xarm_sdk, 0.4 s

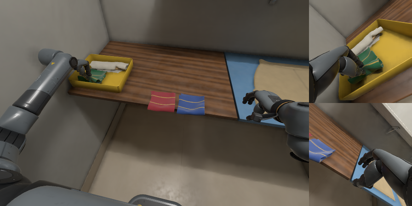R 514 -279 118, 25 0 -97, 97 0 25, 50, tips 17 13 124, 27 80 125, 6 80 125, -13 40 67. L 646 497 46, 7 -1 -100, -100 0 -7, 0, tips 17 -36 125, 24 -52 125, 6 -52 127, -14 -43 57. Base. Head 11 50. Camera 125 15 548, 62 13 -77, 20 -98 0
right.set_servo_cartesian([514.2, -278.9, 118.3, 165.6, -0.1, 90.1])
right.set_gripper_position(447)
right.move_thumb(16.6, 13.3, 123.8)
right.move_index(26.6, 80.0, 124.6)
right.move_middle(5.6, 80.4, 124.6)
right.move_ring(-13.1, 40.4, 66.9)
left.set_servo_cartesian([646.3, 497.1, 46.0, -175.8, -0.8, -89.8])
left.set_gripper_position(0)
left.move_thumb(16.8, -36.2, 125.2)
left.move_index(23.9, -52.0, 125.3)
left.move_middle(5.6, -52.0, 126.6)
left.move_ring(-13.5, -42.5, 56.6)
base.move(0.0, 0.0, 0.0)
head.move(11.4, 50.4)

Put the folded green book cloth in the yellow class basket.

right.set_servo_cartesian([514.2, -278.9, 118.2, 165.6, -0.1, 90.1])
right.set_gripper_position(445)
right.move_thumb(16.5, 13.4, 123.8)
right.move_index(26.4, 79.4, 124.4)
right.move_middle(5.6, 79.7, 124.9)
right.move_ring(-13.1, 40.4, 67.0)
left.set_servo_cartesian([645.2, 496.8, 42.4, -176.0, -0.7, -89.8])
left.move_thumb(19.0, -62.9, 115.2)
left.move_index(23.0, -38.2, 120.7)
left.move_middle(5.6, -39.5, 119.6)
left.move_ring(-13.3, -42.1, 56.8)
